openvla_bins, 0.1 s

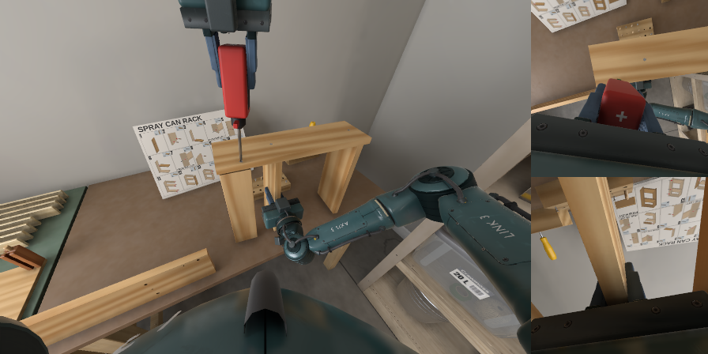R 20 44 577, -30 -62 72, -95 21 -21, 18. L -50 -168 304, -2 57 82, 100 7 -3, 42. Base. Head 0 42. Camera 571, 0 -74 -67

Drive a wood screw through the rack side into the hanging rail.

128 128 128 128 128 128 1 128 128 129 128 128 128 74 128 128 128 128 128
